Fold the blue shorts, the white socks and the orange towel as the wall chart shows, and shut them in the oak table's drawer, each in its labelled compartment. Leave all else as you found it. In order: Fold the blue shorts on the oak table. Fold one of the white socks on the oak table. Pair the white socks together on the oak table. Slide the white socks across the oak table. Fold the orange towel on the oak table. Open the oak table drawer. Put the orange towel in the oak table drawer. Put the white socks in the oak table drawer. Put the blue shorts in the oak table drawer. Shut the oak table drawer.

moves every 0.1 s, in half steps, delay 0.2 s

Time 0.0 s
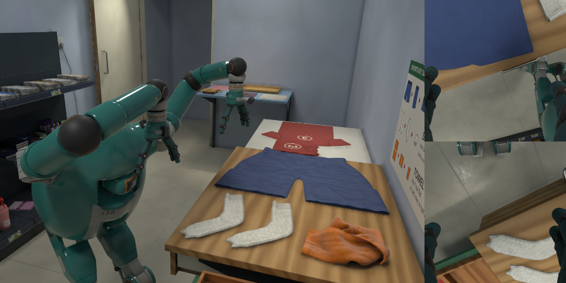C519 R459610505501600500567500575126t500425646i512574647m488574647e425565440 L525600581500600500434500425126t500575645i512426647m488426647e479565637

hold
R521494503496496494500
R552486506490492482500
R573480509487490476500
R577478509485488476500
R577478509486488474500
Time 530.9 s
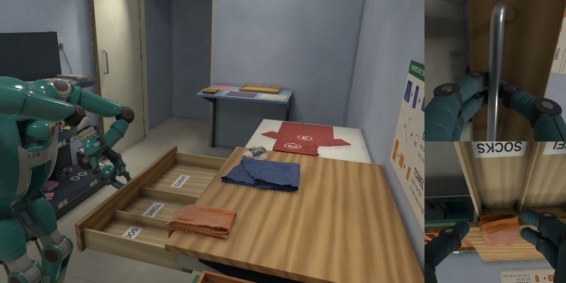C519 R421625513554582484529500596061t500460646i512538647m488538646e348549466 L412677600591533474532406490000t500505644i512498645m488498645e392615668

L468502499
L460502502
L454502504
L457502503
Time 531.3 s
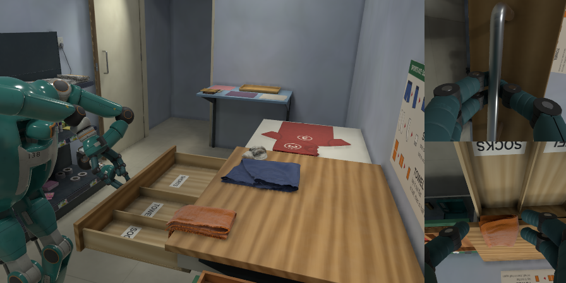C519 R421625513554582484529500596061t500460646i512538647m488538646e348549466 L411677600591533474532406490000t500505644i512498645m488498645e392615668

L465502500
hold
hold
R503506499510510493500t500496500i500504500m500505501 L479502497t500484491i500512494m500511494
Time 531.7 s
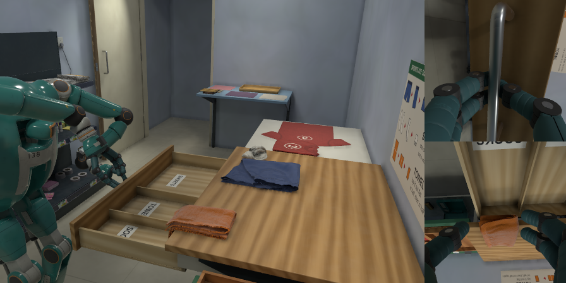C519 R421625513554582484529500596061t500460646i512538647m488538646e348549466 L407677601591533474532406491000t500505644i512498645m488498645e391617668

R508512497519520487500t500488500i500512500m500512501 L486502498t500494497i500504498m500504498
R509516495523522482500t500489500m500511500 L490502498t500501500i500499500m500499500
R511514496523522482500 L492500499t500502500i500498500m500498500
R512514497523522482500 L496500500t500502500i500497500m500497500
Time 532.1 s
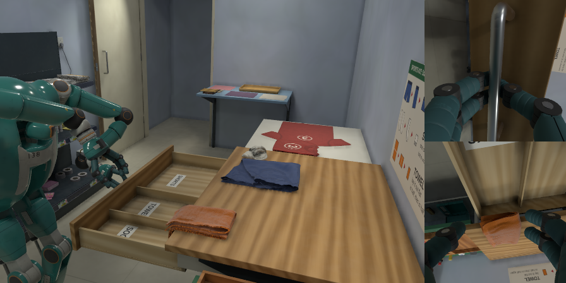C519 R422626513558580486537490592075t500453646i512545647m488545647e348551465 L407678601590534473532406490000t500506644i512498645m488498645e391617669

R514516498523524482500 L497500501t500503499i500496499m500496499
R512518497523524484500 Lt500513499i500485500m500485500
R512516499523522484500 Lt500520500i500480500m500479501
R512516499523522484500 Lt500514501i500484501m500483502
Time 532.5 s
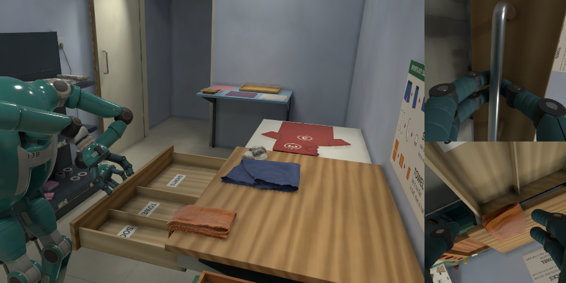C519 R425630512566574489549469581084t500449646i512550647m488550647e348558462 L407678601590534473533406490000t500510644i512493645m488493645e391617669

R512518497523522482500 L497500501t500505501i500492501m500492501
R514518498523524482500 L489496506i500498501m500499501e503500499
R514518498523524484500e503534497 L478490510e499502502
R514516498523522484500e504534500 L475488511501500498500e486510516
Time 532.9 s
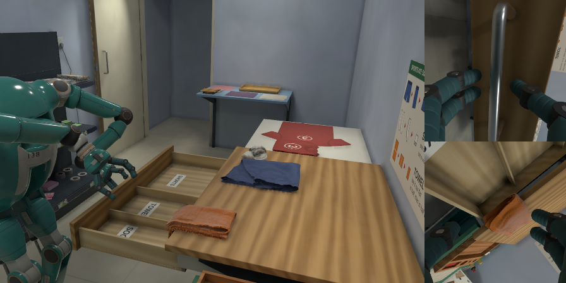C519 R428633512573568489556449565084t500449646i512550647m488550647e348566459 L406677601590534473533406490033t500526645i512476646m488475646e391617669

R512516497523522482500e501538498 L475488513e474516528
R512518499523524482500 L472490514499500497500e470518532
R513516499523524484500 L475486513497502497500e472510533
R514516498523522484500 L490476513497510497500e485480537
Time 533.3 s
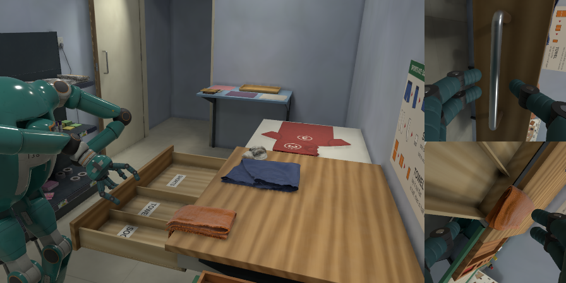C519 R431636511579560488559432545084t500449646i512550647m488550647e348574459 L401675604590534473532406490032t500525645i512476647m488476647e388618672

R514516498521522483500 L506464516498520495500e500446544
R514518498521522483500 L512458517497526492500e504428546
R513518499523522482500 L512458517494526493500
R514516498523524482500 L515456516494526493500
